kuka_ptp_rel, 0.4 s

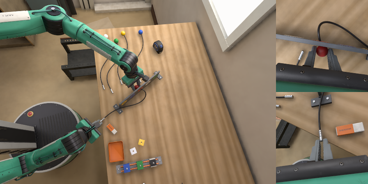R joints 1 -5 -4 127 14 -98 164, 501 -138 817, 46 34 -82, 45 -88 -11, 8. L joints 77 12 -87 61 83 -65 161, 752 -9 843, 17 -29 -94, -91 -40 -4, 29. Torso joints 610. Camera 588 -281 1655, 19 28 -94, 94 -32 10

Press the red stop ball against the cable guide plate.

R: PTP_REL {A1 -0.01, A2 -0.01, A3 -0.04, A4 0.02, A5 -0.05, A6 0.00, A7 0.02}
R: GRIP(0.0)
L: PTP_REL {A1 3.42, A2 -8.21, A3 -3.45, A4 -11.33, A5 0.34, A6 -11.57, A7 -6.24}
L: GRIP(23.7)
